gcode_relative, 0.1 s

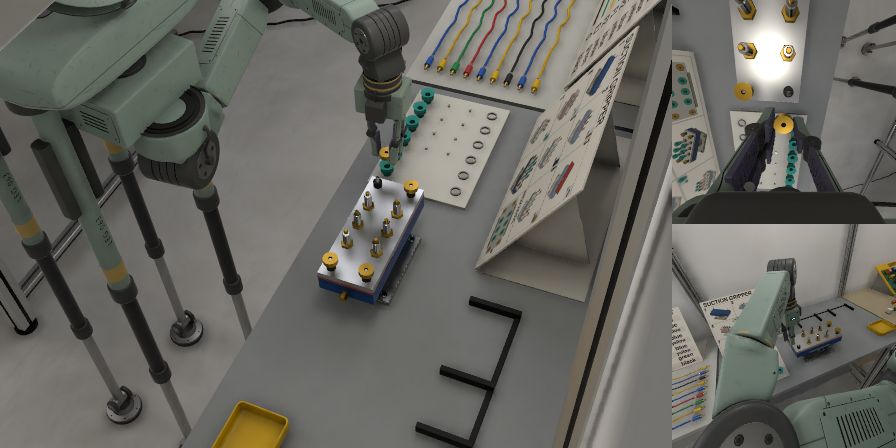R 527 199 998, 0 0 -100, -99 -17 0, 23. Base. Camera 1073 -720 2029, -39 53 -75, 85 52 -8

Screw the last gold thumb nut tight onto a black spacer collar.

G91 G1 X-0.6 Y-9.5 Z-1.6 A0.0 B0.0 C4.2 S8.8
